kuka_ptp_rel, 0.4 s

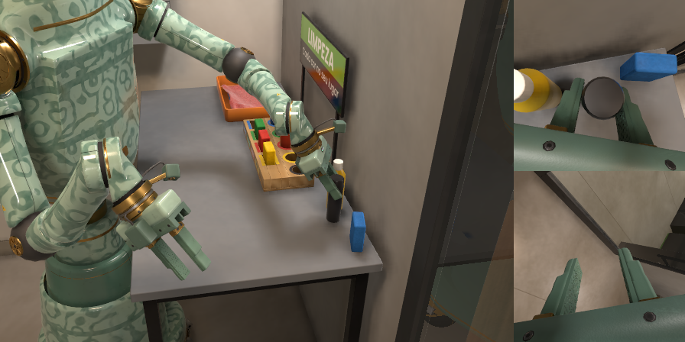R joints 24 12 11 123 150 127 43, 512 -333 214, 64 0 -77, 77 -1 64, 41. L joints 66 21 -73 74 54 -82 -93, 646 135 101, 57 7 -82, 12 -99 0, 33. Torso joints 348. Base. Camera 824 -864 763, -30 80 -52, 94 35 0

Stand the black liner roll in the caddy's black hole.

L: PTP_REL {A1 1.24, A2 3.30, A3 2.22, A4 11.58, A5 5.32, A6 -12.86, A7 9.26}
L: GRIP(29.7)
